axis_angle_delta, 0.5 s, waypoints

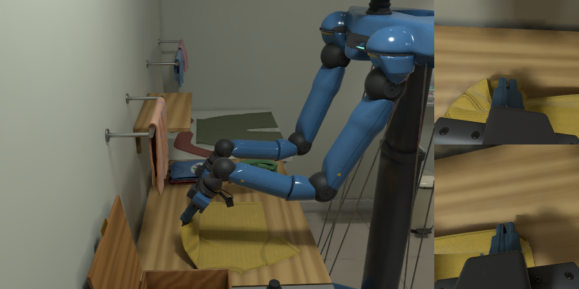R 634 -107 66, 53 -2 -85, -4 -100 0, 3. L 671 153 122, 56 -13 -82, -22 -98 0, 3. Base. Camera 663 1422 901, -7 -92 -38, -100 8 -1

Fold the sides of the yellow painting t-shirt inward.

right position: -3.2 0.0 0.5; rotation: -0.15 -0.99 0.00 3.0; gripper: 0.1
left position: -7.1 0.4 0.9; rotation: -0.03 -0.13 0.99 10.5; gripper: 0.1
base: 0.0 0.0 0.0
